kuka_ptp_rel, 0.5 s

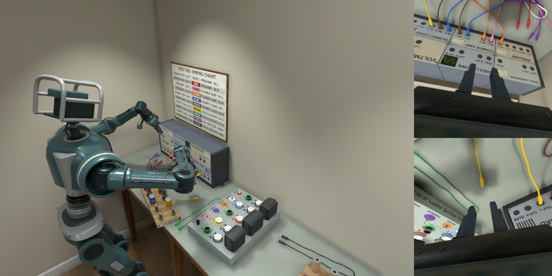R joints 78 36 -90 99 63 -83 84, 515 -158 937, 27 -10 -96, 33 94 0, 28. L joints 70 41 -49 109 57 -103 51, 531 206 1119, 50 0 -87, -2 100 -1, 28. Torso joints 445. Base. Camera -147 -1116 1779, 56 70 -44, 77 -64 -2

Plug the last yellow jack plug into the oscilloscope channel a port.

R: PTP_REL {A1 -5.81, A2 -2.86, A3 -2.67, A4 -5.80, A5 -3.55, A6 5.45, A7 1.97}
